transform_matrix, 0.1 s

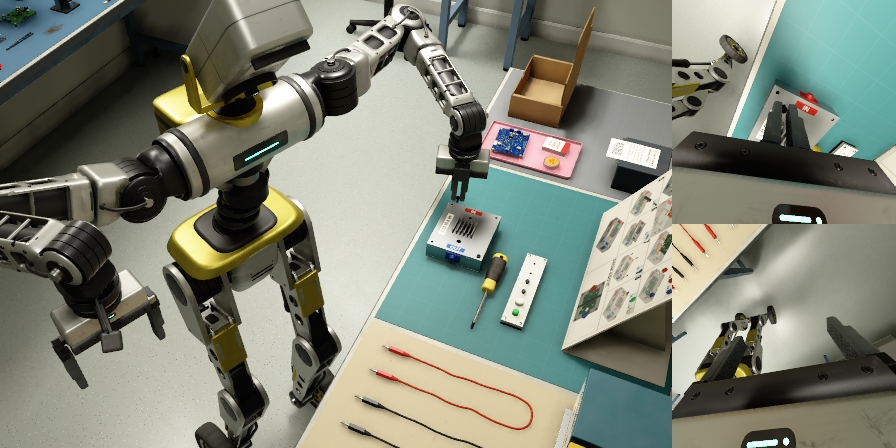R 310 -394 1199, 0 0 -100, 0 -100 0, 110. L 229 429 934, 0 1 -100, 79 61 1, 8. Base. Camera 936 -515 2005, -54 45 -71, 65 76 -2
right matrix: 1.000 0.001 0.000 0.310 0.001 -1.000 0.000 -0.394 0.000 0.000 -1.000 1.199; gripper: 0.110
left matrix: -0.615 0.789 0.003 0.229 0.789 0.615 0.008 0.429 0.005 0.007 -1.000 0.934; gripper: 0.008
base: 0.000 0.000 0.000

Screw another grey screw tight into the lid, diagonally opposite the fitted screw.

left matrix: -0.780 0.626 0.000 0.216 0.626 0.780 0.008 0.429 0.005 0.006 -1.000 0.925; gripper: 0.000
